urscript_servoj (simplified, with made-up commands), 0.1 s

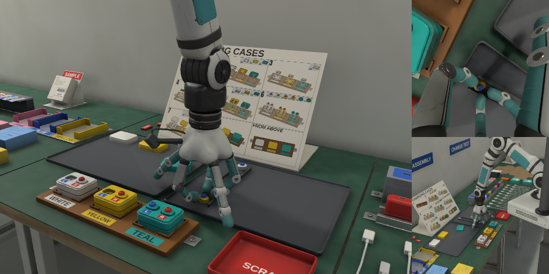R joints -12 51 111 0 18 10, 514 96 15, 0 0 -100, 100 2 0, 25, tips 0 -20 133, 112 -36 129, 12 17 133, -12 17 133, -112 -37 130. Torso joints 781. Base. Camera 136 -395 370, 57 74 -35, 79 -61 2
servoj([-0.2069, 0.8926, 1.9304, 0.0014, 0.3185, 0.1810])
rq_move(214)
set_thumb([0.000, -0.020, 0.133])
set_index([0.112, -0.036, 0.129])
set_middle([0.012, 0.017, 0.133])
set_ring([-0.012, 0.017, 0.133])
set_little([-0.112, -0.037, 0.130])
set_torso([0.781])
set_base([0.000, 0.000, 0.0000])

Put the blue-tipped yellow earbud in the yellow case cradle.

servoj([-0.2065, 0.9009, 1.9279, 0.0018, 0.3114, 0.1803])
set_thumb([0.000, -0.021, 0.133])
set_middle([0.012, 0.017, 0.132])
set_little([-0.114, -0.037, 0.128])
set_base([0.000, 0.000, 0.0002])
